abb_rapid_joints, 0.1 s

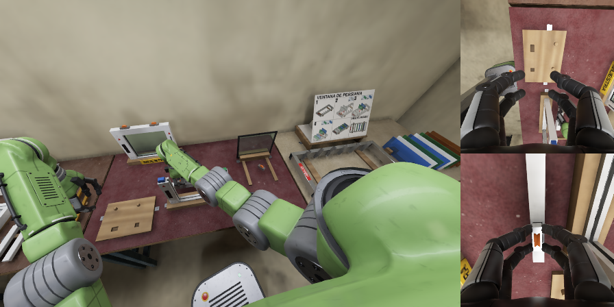R joints -21 43 19 23 147 103 4, 629 13 58, 1 0 -100, -97 26 -1, 9, tips 18 -13 146, 18 13 146, -18 13 145, -18 -13 146. L joints 15 7 89 17 118 150 -92, 546 323 264, 0 0 -100, 97 -26 0, 40, tips 18 28 147, 18 -28 146, -18 -29 146, -18 28 147. Torso joints 772. Base. Camera 106 -32 797, 60 -29 -75, -43 -90 0
T_ROB_R: MoveAbsJ [-21.2,43.2,19.1,23.5,147.5,102.8,4.2], vmax, fine, tool0;
T_ROB_R: g_MoveTo 9.4;
T_ROB_R: Set_thumb [18.4,-12.8,145.5];
T_ROB_R: Set_index [18.4,12.7,145.7];
T_ROB_R: Set_middle [-18.4,12.9,145.4];
T_ROB_R: Set_ring [-18.4,-12.6,145.8];
T_ROB_L: MoveAbsJ [15.1,7.3,89.2,17.4,117.9,150.3,-92.2], vmax, fine, tool0;
T_ROB_L: g_MoveTo 40.0;
T_ROB_L: Set_thumb [18.2,28.1,146.9];
T_ROB_L: Set_index [18.4,-27.9,146.4];
T_ROB_L: Set_middle [-18.4,-28.5,146.4];
T_ROB_L: Set_ring [-18.4,28.0,146.7];
Set_torso [772.3];
Set_base [0.0,0.0,0.0];

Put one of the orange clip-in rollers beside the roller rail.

T_ROB_R: MoveAbsJ [-21.3,43.6,17.9,23.5,148.0,101.6,4.7], vmax, fine, tool0;
T_ROB_R: g_MoveTo 0.0;
T_ROB_R: Set_thumb [18.4,10.1,133.5];
T_ROB_R: Set_index [18.4,-20.3,125.7];
T_ROB_R: Set_middle [-18.4,-20.0,125.6];
T_ROB_R: Set_ring [-18.4,20.3,125.9];
T_ROB_L: g_MoveTo 40.7;
T_ROB_L: Set_index [18.4,-28.1,146.4];
T_ROB_L: Set_middle [-18.4,-28.1,146.4];
T_ROB_L: Set_ring [-18.4,28.3,146.7];
Set_base [0.0,0.1,0.0];
